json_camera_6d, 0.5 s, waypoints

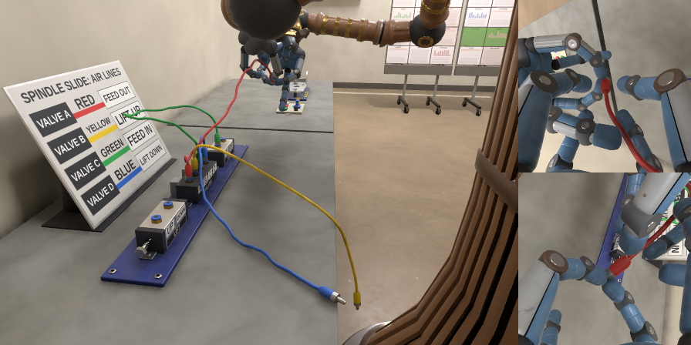R 47 -279 1253, -31 86 -41, -91 -15 38, 0, tips 0 -9 163, 115 0 177, 0 10 163, -115 0 177. L 30 -315 1198, 17 47 87, 44 75 -49, 53, tips 0 36 179, 36 0 179, 0 -36 179, -36 0 179. Base. Camera 414, 0 -93 -38
{"right": {"position": [0.047, -0.279, 1.253], "rotation": [-0.264, -0.491, -0.830, -0.912, -0.154, 0.381], "gripper": 0.000, "thumb": [0.000, -0.009, 0.163], "index": [0.115, 0.000, 0.177], "middle": [0.000, 0.010, 0.163], "ring": [-0.115, 0.000, 0.177]}, "left": {"position": [0.030, -0.315, 1.198], "rotation": [0.884, -0.462, 0.077, 0.436, 0.752, -0.494], "gripper": 0.053, "thumb": [0.000, 0.036, 0.179], "index": [0.036, 0.000, 0.179], "middle": [0.000, -0.036, 0.179], "ring": [-0.036, 0.000, 0.179]}, "base": [0.000, 0.000, 0.000]}

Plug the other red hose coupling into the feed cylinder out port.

{"right": {"position": [0.047, -0.279, 1.254], "rotation": [-0.264, -0.492, -0.830, -0.912, -0.154, 0.381], "gripper": 0.000, "thumb": [0.000, 0.001, 0.155], "index": [0.115, 0.000, 0.177], "middle": [0.000, -0.005, 0.151], "ring": [-0.115, 0.000, 0.177]}, "left": {"position": [0.038, -0.298, 1.224], "rotation": [0.884, -0.461, 0.078, 0.436, 0.752, -0.494], "gripper": 0.036, "thumb": [0.000, 0.026, 0.179], "index": [0.027, 0.000, 0.179], "middle": [0.000, -0.028, 0.179], "ring": [-0.027, 0.000, 0.179]}, "base": [0.000, 0.000, 0.000]}
